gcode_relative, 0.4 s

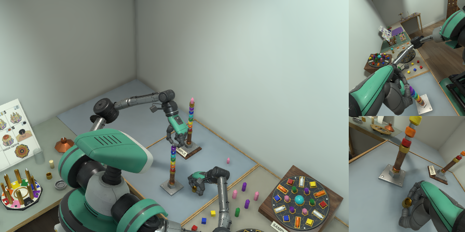R 518 -87 762, -20 3 -98, 18 98 -1, 17, tips 17 24 106, 17 69 107, 6 43 74, -10 40 65, -21 39 59. L 451 2 1044, -25 -2 -97, -9 100 0, 3, tips 17 -34 106, 18 -60 108, 6 -45 66, -10 -41 60, -22 -41 54. Base. Camera -437 -871 2257, 55 54 -64, 72 -69 4

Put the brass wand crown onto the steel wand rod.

T1 G91 G1 X0.0 Y0.0 Z0.0 A0.0 B0.0 C0.0 S10.5
T1 M100 (thumb) 0.8 5.6 0.6
T1 M100 (index) 0.9 -4.7 0.7
T1 M100 (ring) 0.1 -0.2 1.1
T2 G91 G1 X-0.8 Y-0.1 Z-5.2 A-0.3 B0.3 C0.0 S0.0
